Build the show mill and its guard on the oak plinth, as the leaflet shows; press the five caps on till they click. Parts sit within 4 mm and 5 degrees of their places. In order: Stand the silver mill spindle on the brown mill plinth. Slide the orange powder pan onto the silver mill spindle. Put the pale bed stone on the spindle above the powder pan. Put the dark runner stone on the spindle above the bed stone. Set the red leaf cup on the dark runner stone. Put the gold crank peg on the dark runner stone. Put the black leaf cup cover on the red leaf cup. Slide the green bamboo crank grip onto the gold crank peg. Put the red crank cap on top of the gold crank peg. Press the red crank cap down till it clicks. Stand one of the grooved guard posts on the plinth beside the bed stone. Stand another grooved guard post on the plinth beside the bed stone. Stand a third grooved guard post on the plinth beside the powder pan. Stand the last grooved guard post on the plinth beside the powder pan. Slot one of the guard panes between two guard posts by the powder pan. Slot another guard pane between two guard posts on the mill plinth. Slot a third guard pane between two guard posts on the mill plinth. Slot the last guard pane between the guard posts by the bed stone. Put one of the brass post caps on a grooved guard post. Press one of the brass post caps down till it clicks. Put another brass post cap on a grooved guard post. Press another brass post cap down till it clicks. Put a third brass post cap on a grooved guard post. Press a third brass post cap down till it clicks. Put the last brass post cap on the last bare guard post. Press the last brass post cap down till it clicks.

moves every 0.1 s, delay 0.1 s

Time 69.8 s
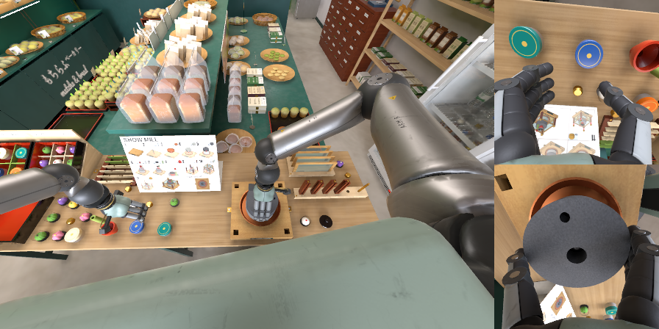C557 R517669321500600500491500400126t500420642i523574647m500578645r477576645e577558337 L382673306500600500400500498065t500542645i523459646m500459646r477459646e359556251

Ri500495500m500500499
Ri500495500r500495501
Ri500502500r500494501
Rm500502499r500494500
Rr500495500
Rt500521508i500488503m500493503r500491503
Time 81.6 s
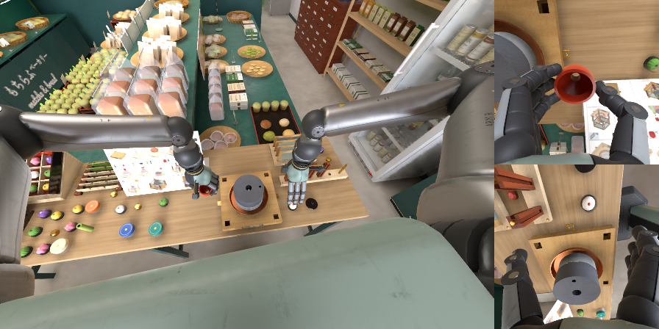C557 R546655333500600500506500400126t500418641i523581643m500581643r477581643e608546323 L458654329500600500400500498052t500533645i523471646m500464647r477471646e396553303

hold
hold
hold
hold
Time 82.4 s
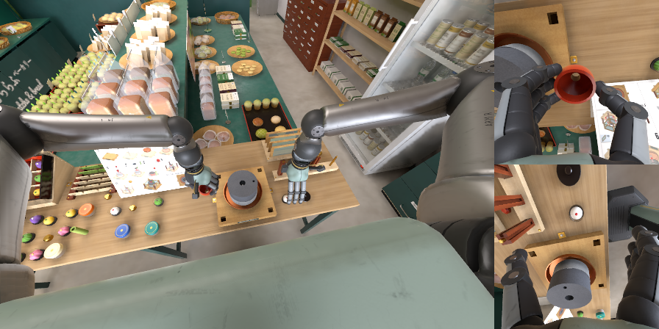C557 R546655334500600500506500400126t500418641i523581643m500581643r477581643e608546323 L458654329500600500400500498052t500533645i523471646m500464647r477471646e396553304

hold
R508500510500497500500t500501500m500499500r500499500 L509496504
R520499517500495500500 L523491505
R530498525500493500500 L535487507e530493517
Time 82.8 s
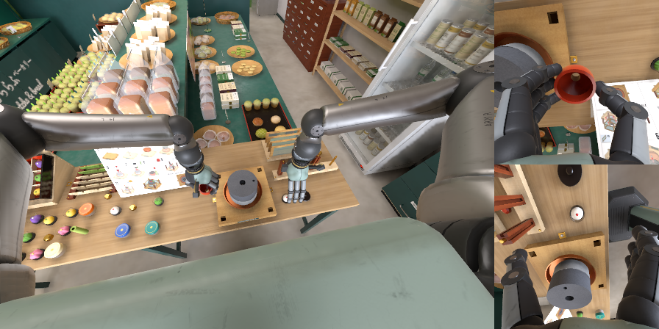C557 R548655335500600500508500400126t500418641i523581643m500580643r477581643e610546322 L460654330500600500400500498052t500533645i523471646m500464647r477471646e398553304

R536499532500491500500r500500501e517506487 L542486510e540485518
R538499535500490500500 L544487513e542484518
R536500534500490500500 L541491513e541493514
R531499531501491500500r500499500 L536497512e538500511
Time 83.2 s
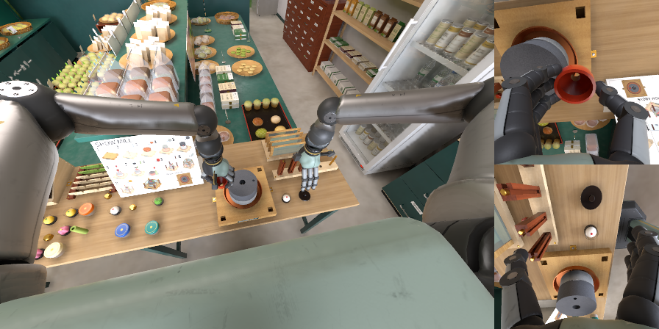C557 R561655349500600499520499402126t500419642i523581643m500580643r477581643e616547317 L476649335500600500400500498052t500533645i523471646m500464647r477471646e413548312

R526499526500492499500 L529502509
R520497522501494499500 L523503507
R516499515501495500500 L518506504
R512499510500496500500 L513503504
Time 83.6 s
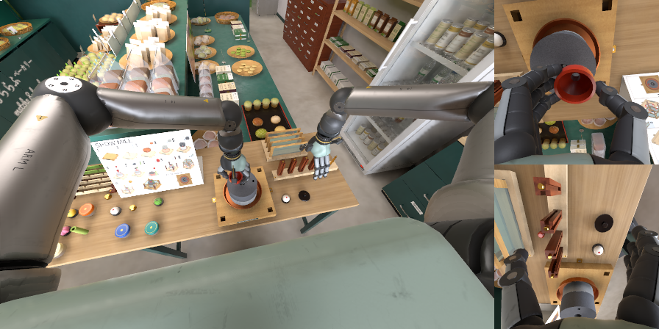C557 R574655361500600499532499405126t500419641i523581643m500580643r477579643e618546315 L490650339500600500400500498052t500533645i523471646m500464647r477471646e427549315

R508499507 L509502502
R503499503 L504501500
hold
hold
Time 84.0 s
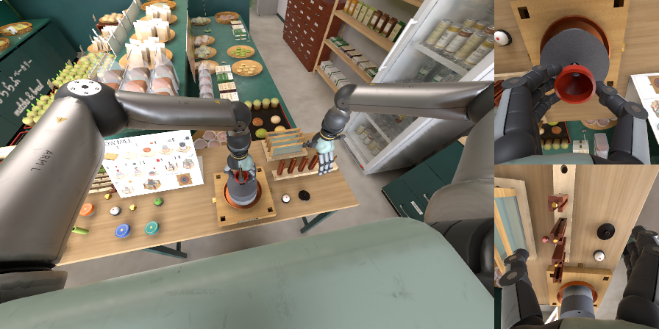C557 R578655365500600499535499406126t500419641i523581643m500580643r477579643e617547315 L495651341500600500400500498052t500533645i523471646m500464647r477471646e431550316

hold
hold
hold
hold
hold
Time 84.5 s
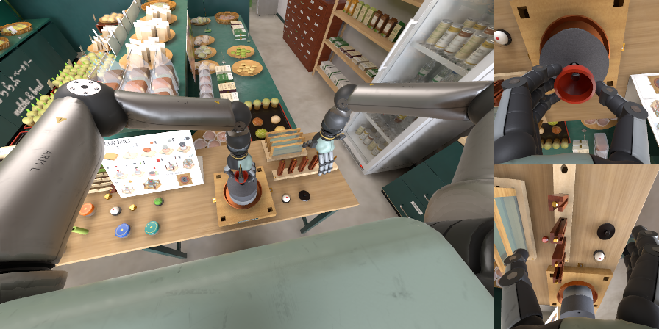C557 R578655365500600499535499406126t500419641i523581643m500580643r477579643e618547315 L495651341500600500400500498052t500533645i523471646m500464647r477471646e431550316

L500502498500500499500
L500504498500500498500
L500505498
L500504498500500499500
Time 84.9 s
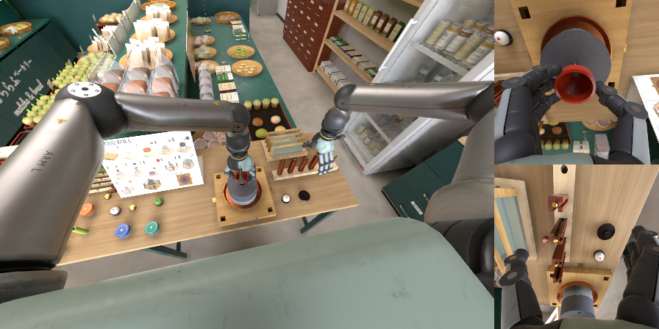C557 R578655365500600499535499406126t500419641i523581643m500580643r477579643e618547315 L495652341502600500400502498052t500533645i523471646m500464647r477471646e431551316

L500504498
L499503499
L499503499
L499503498
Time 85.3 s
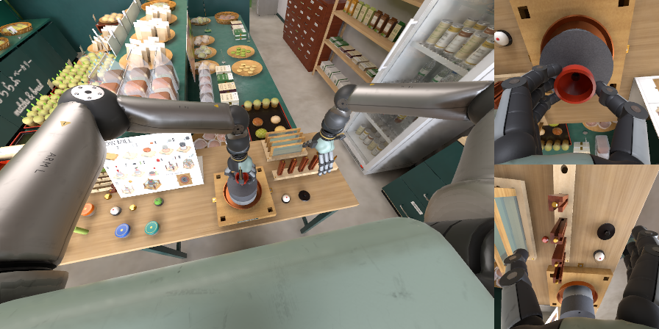C557 R578655365500600499535499406126t500419641i523581643m500580643r477579643e618547315 L495654341502600500400502498052t500533645i523471646m500464647r477471646e431553316

L499504498
L499505498
L499505498
L500504499501500499500
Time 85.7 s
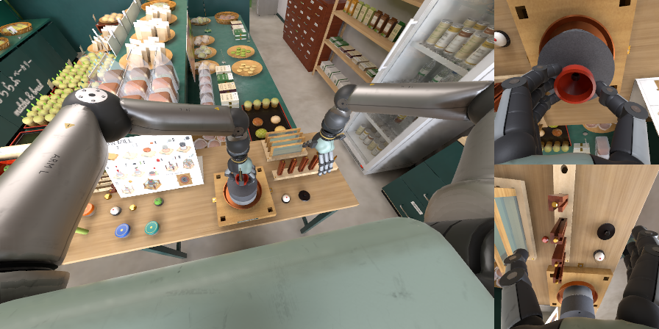C557 R578655365500600499535499406126t500419641i523581643m500580643r477579643e618547315 L495657341502600500400502498052t500533645i523471646m500464647r477471646e431554316

L500503499
hold
L499500499
hold
hold
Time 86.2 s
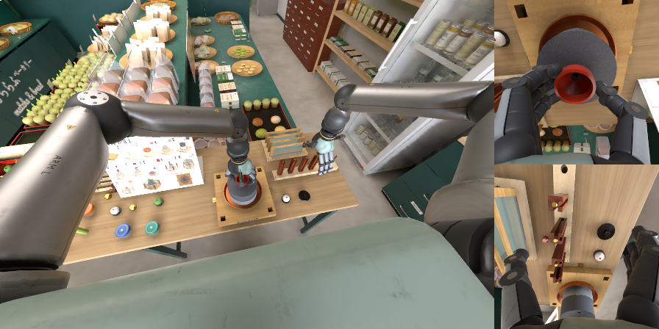C557 R578655365500600499535499406126t500419641i523581643m500580643r477579643e618547315 L495658341503600500400503498052t500533644i523471646m500463647r477471646e431555316

hold
Rt500501501i500498501m500499501r500499501
Rt500502502i500496502m500498502r500498502
Rt500504503i500495503m500496503r500496503
Rt500505503i500495503m500495503r500495503
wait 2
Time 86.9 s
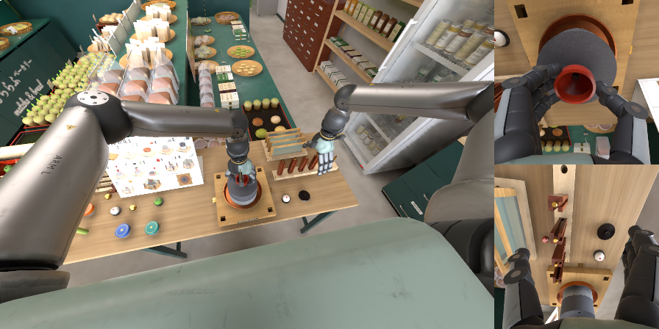C557 R578655365500600499535499406126t500421644i523577645m500577646r477577646e618547315 L495658341503600500400503498052t500533644i523471646m500463647r477471646e431555316

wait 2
Lt500493500m500509499r500502500
Lt500498500i500501500m500503500r500501500
Lt500501500i500499500m500499500r500499500
hold
L499500498t500501500i500498500m500499500r500498500
Lm500499500
Lt500503500i500497500m500497500r500497500
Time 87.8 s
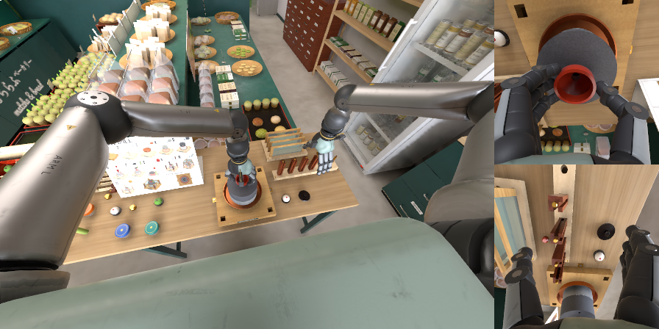C557 R578655365500600499535499406126t500424645i523574646m500575647r477574647e618547315 L495658341503600500400503498056t500535645i523470646m500462647r477470646e431555316

Lt500507500i500491500m500493500r500491500
Lt500508500i500490501m500493500r500490501
Lt500506500m500496500
Li500495500m500499500r500495500
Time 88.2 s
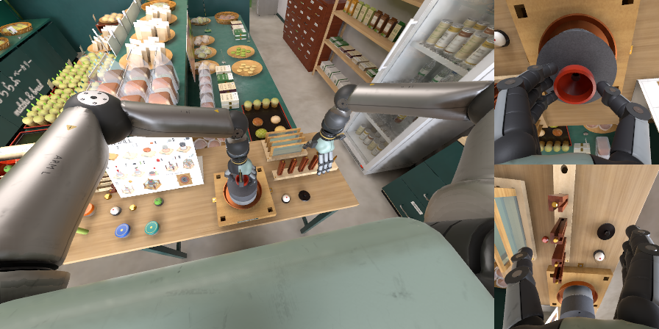C557 R578655365500600499535499406126t500424645i523574646m500575647r477574647e618547315 L495658341503600500400503498065t500540645i523464646m500457647r477464646e431555316

Lm500502500
Rt500502500i500498500m500498500r500498500 L499497499
R502499500500499500500t500505500i500494500m500494500r500494500 L499487499m500503500
R505500501t500509500i500491500m500491500r500491500 L497477499
